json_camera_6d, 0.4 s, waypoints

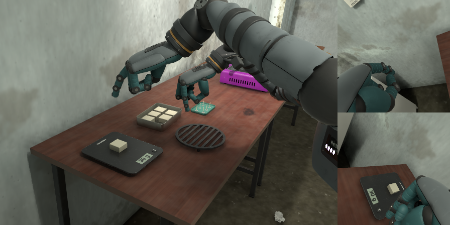R 57 -15 931, -14 91 40, -98 -8 -17, 0, tips 21 44 80, 18 48 125, 6 44 74, -10 40 66, -22 39 60. L -51 -25 648, -12 89 45, 99 15 -4, 0, tips 33 -78 95, 29 -110 121, 5 -40 64, -10 -38 59, -22 -38 55. Camera 563, 4 -91 -42
{"right": {"position": [0.057, -0.015, 0.931], "rotation": [0.119, 0.413, -0.903, -0.983, -0.080, -0.166], "gripper": 0.000, "thumb": [0.021, 0.044, 0.080], "index": [0.018, 0.048, 0.125], "middle": [0.006, 0.044, 0.074], "ring": [-0.010, 0.040, 0.066], "little": [-0.022, 0.039, 0.060]}, "left": {"position": [-0.051, -0.025, 0.648], "rotation": [0.099, -0.437, 0.894, 0.988, 0.151, -0.036], "gripper": 0.000, "thumb": [0.033, -0.078, 0.095], "index": [0.029, -0.110, 0.121], "middle": [0.005, -0.040, 0.064], "ring": [-0.010, -0.038, 0.059], "little": [-0.022, -0.038, 0.055]}}

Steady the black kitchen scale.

{"right": {"position": [-0.002, 0.005, 0.955], "rotation": [-0.028, 0.374, -0.927, -0.961, -0.266, -0.079], "gripper": 0.000, "thumb": [0.021, 0.044, 0.080], "index": [0.018, 0.048, 0.125], "middle": [0.006, 0.044, 0.075], "ring": [-0.010, 0.040, 0.066], "little": [-0.022, 0.039, 0.060]}, "left": {"position": [-0.060, 0.040, 0.779], "rotation": [0.500, -0.374, 0.781, 0.845, 0.410, -0.345], "gripper": 0.000, "thumb": [0.033, -0.078, 0.095], "index": [0.029, -0.110, 0.121], "middle": [0.005, -0.040, 0.064], "ring": [-0.010, -0.038, 0.059], "little": [-0.021, -0.038, 0.055]}}
